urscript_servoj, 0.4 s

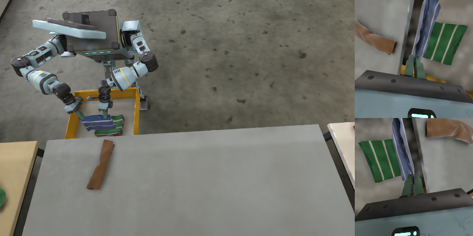R joints 143 30 -107 96 87 -57 -23, 630 -86 902, 44 24 -87, 89 -1 45, 4. L joints 139 27 -101 94 83 -62 -22, 628 64 899, 43 -24 -87, -90 0 -44, 4. Torso joints 296. Base. Camera 1229 558 2000, -45 -2 -89, 4 100 -5
servoj([2.5013, 0.5184, -1.8733, 1.6714, 1.5136, -0.9958, -0.4036]) # right
rq_move(245) # right
servoj([2.4190, 0.4768, -1.7670, 1.6444, 1.4566, -1.0765, -0.3889]) # left
rq_move(245) # left
set_torso([0.296])
set_base([0.000, 0.000, 0.0000])

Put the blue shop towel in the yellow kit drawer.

servoj([2.4156, 0.5103, -1.9008, 1.6513, 1.4332, -0.9337, -0.3847]) # right
rq_move(246) # right
servoj([2.3377, 0.4661, -1.7980, 1.6225, 1.3784, -1.0158, -0.3740]) # left
rq_move(250) # left
set_torso([0.297])
